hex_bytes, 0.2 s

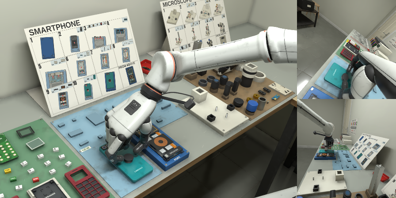R 17 715 723, 0 100 -1, -76 -1 -65, 20, tips 24 37 155, 24 96 156, 9 62 106, -14 57 94, -30 56 85. Base. Camera 740, 6 57 82, 99 -11 0

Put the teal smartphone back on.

7FF7FF82A800800800D9D800800800800800800800800800800800800800800800800800800
